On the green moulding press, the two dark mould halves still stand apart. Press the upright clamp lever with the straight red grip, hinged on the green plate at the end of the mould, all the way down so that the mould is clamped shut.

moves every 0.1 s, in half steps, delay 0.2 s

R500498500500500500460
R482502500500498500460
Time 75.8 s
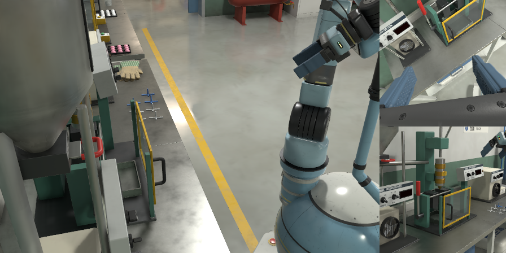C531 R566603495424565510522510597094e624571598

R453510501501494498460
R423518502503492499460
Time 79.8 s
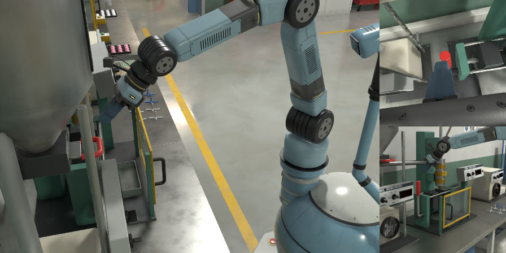C531 R435640492434573484477500597000e574577551

R432552484
R445550489499500497500
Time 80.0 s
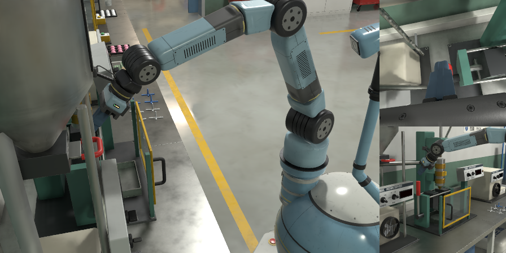C531 R425646490435574485477500597000e564582546

R459546489
R477540493
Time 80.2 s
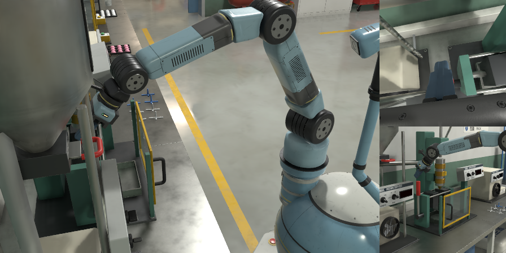C531 R418652488436575485477500597000e557586544

R495532497
R520520505
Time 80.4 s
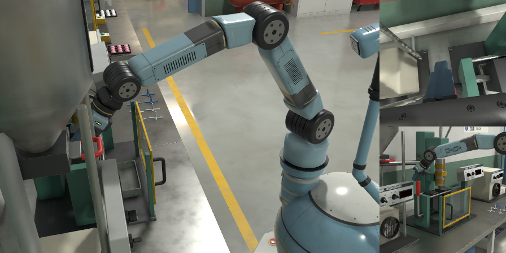C531 R414657487437576485477500597000e552589542

R536510509
R550504511501500498500
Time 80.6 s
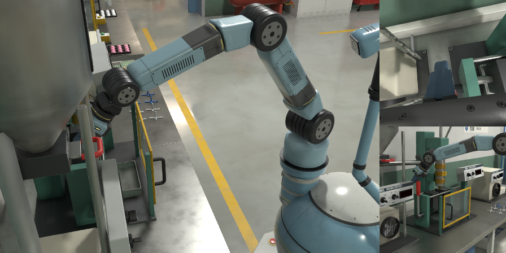C531 R414660487436576485477500597000e550591541

R556508514
R565512517
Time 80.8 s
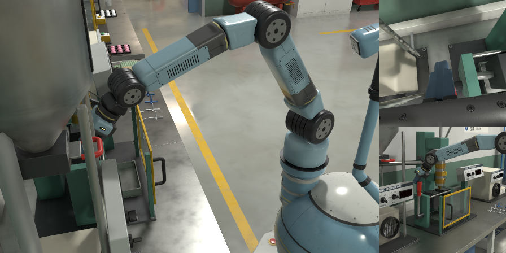C531 R417660488436575485477500597000e553589542

R572516518
R577524520501500498500
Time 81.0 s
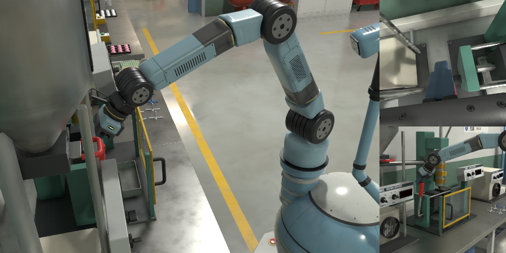C531 R424660490436576485477500597000e557586543

R580530519
R580536519502500496500
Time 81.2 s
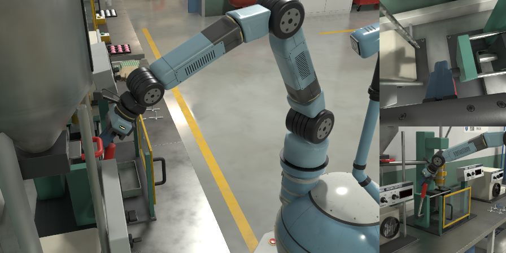C531 R432662491436576485477500597000e562583545

R577542520
R573548518
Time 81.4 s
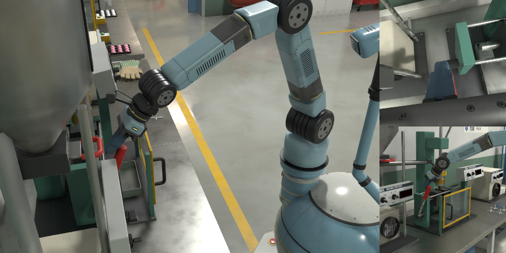C531 R440665493437576485477500597000e568580547

R571552519
R565556517501500498500
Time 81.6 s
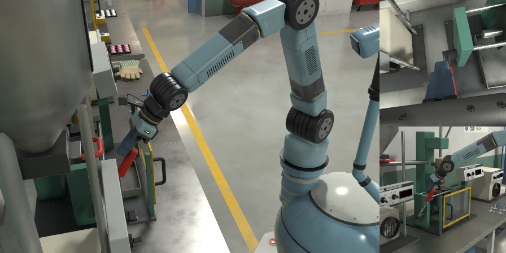C531 R448669495437577485477500597000e573578549

R561560517
R554562513
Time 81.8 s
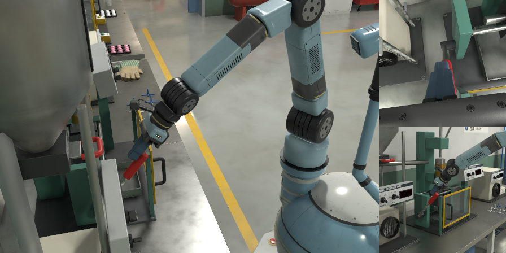C531 R455674497437577485477500597000e578576550

R548558511501500498500
R540552509
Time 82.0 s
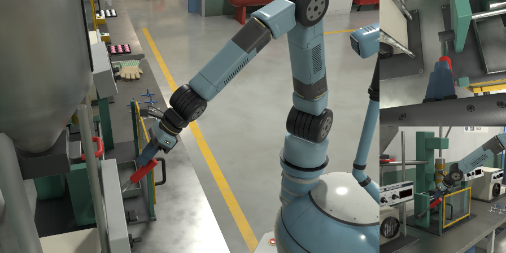C531 R461680498438577485477500597000e580576550

R532544507
R524536505501500498500
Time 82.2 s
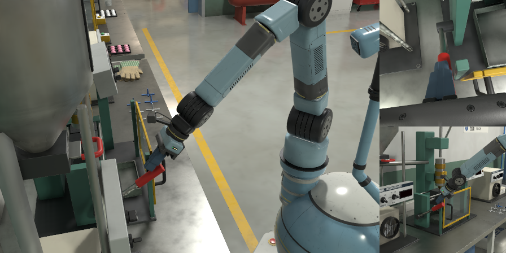C531 R465686499438577485477500597000e582576548

R518532504
R514528503
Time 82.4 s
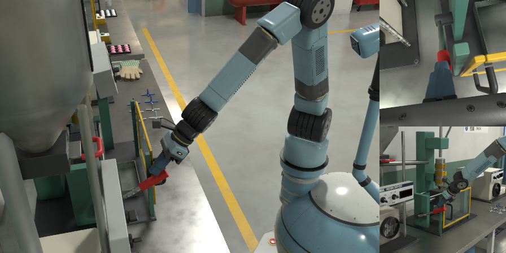C531 R468691500438577485477500597000e583576546

R512522504
R510516503
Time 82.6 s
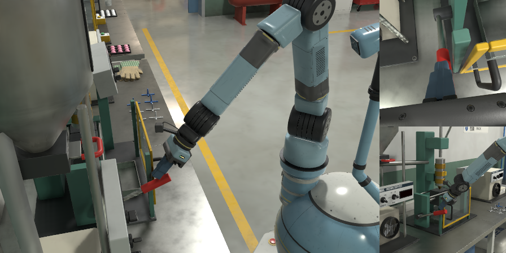C531 R470694501439578486477500597000e583577544

hold
hold
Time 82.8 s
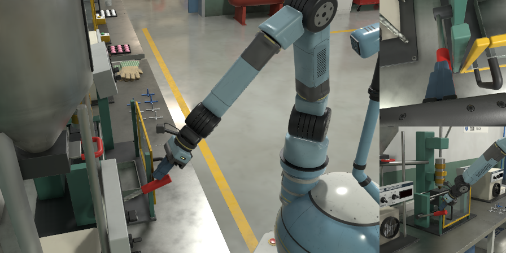C531 R470695501438577485477500597000e584577542

R518492504
R530464506
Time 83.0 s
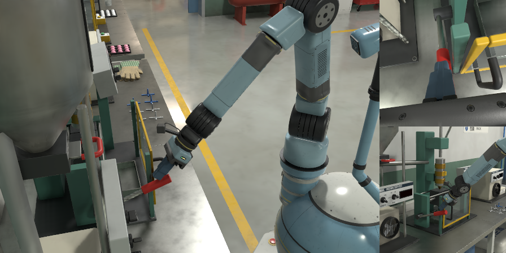C531 R470695501437576485477501597000e585577541

R547430510e542472577
R552414512501500498540e555470592
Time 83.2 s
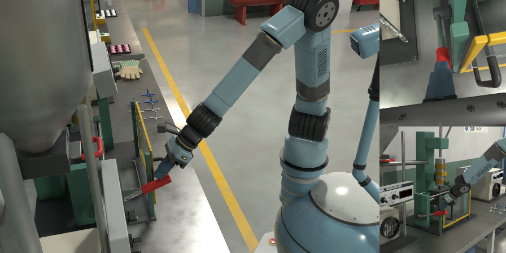C531 R472694501438577485477500597000e585577542

R562408515501500498540e559472603
R565410517501500498540
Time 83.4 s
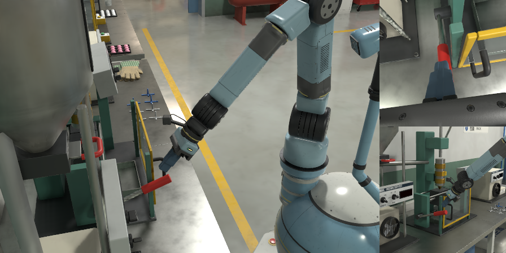C531 R477686502438577485477500597000e590574550

R562416515501500498540
R550428511500500500540
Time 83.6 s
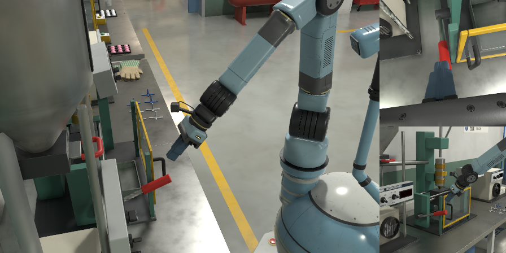C531 R483676504439578486477500597004e596571560

R529456505500500500540
R511484501500500500540
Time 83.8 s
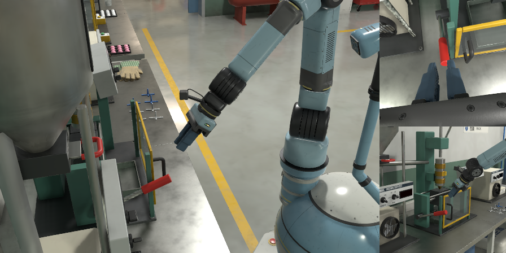C531 R489668505439578486477500597022e601569571

R501500498501500498540
R501498498500500500540
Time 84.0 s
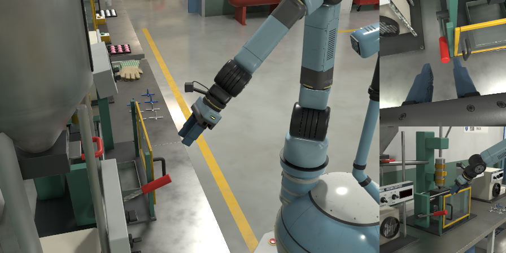C531 R492664506439578486477500597040e604569578

R501498498500500500540
R501498498500500500532
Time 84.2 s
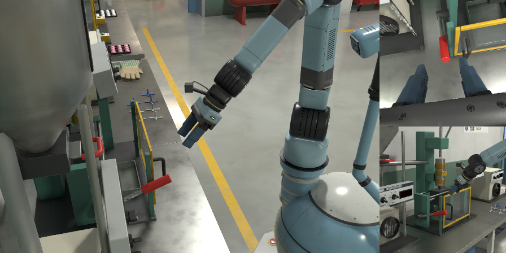C531 R492664506439578486477500597058e604569578

R500498500
hold
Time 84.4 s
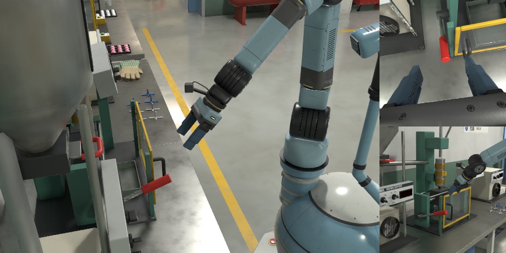C531 R492664506439578486477500597076e604569578

hold
hold
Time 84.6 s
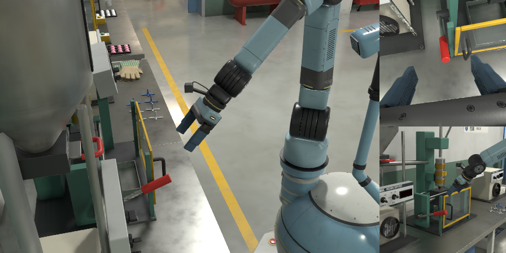C531 R492664506439578486477500597089e604569577

hold
hold
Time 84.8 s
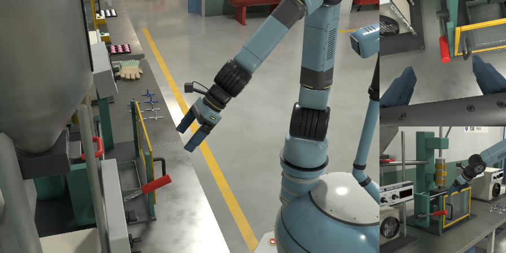C531 R492664506439578486477500597094e604569577

hold
hold
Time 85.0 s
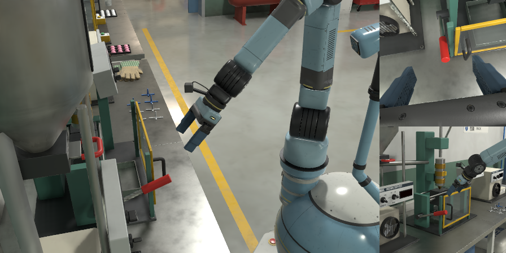C531 R492664506439578486477500597094e604569577

hold
hold
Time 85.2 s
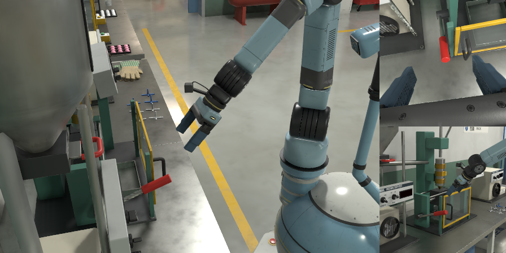C531 R492664506439578486477500597094e604569577

hold
hold
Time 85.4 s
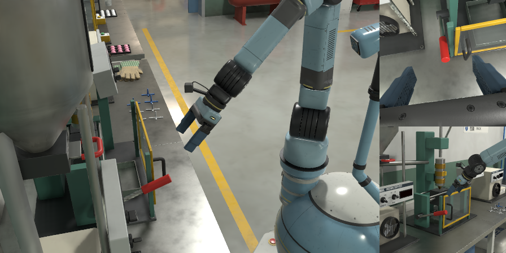C531 R492664506439578486477500597094e604569577

hold
hold
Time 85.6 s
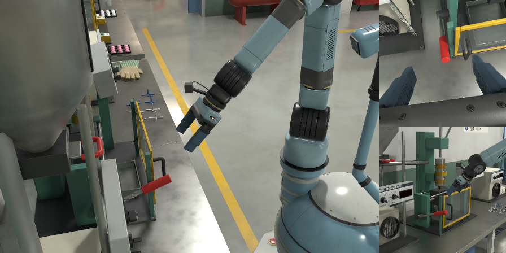C531 R492664506439578486477500597094e604569577

hold
hold
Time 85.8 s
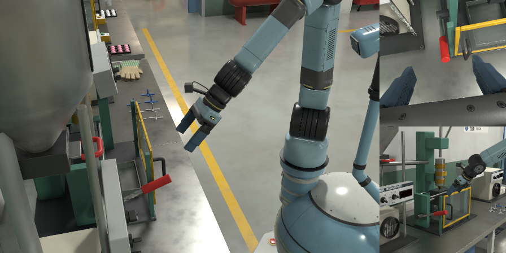C531 R492664506439578486477500597094e604569577

done
